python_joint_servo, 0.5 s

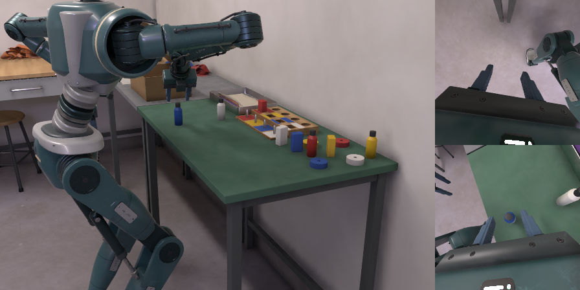R joints 96 24 -111 128 -124 45 49, 330 56 886, 19 55 -82, 94 -35 -1, 56. L joints 87 116 -147 132 41 -44 17, 128 396 702, 8 -3 -100, -31 -95 1, 60. Torso joints 352. Base. Camera -447 -1420 1305, 51 79 -34, 84 -54 -1
right.servo_j([1.681, 0.417, -1.940, 2.232, -2.164, 0.777, 0.860])
right.gripper.move(0.056)
left.servo_j([1.523, 2.028, -2.563, 2.304, 0.712, -0.774, 0.296])
left.gripper.move(0.060)
torso.move(0.352)
base.move(0.000, 0.000, 0.000)

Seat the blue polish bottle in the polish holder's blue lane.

right.servo_j([1.577, 0.373, -1.969, 2.154, -2.259, 0.771, 0.863])
right.gripper.move(0.046)
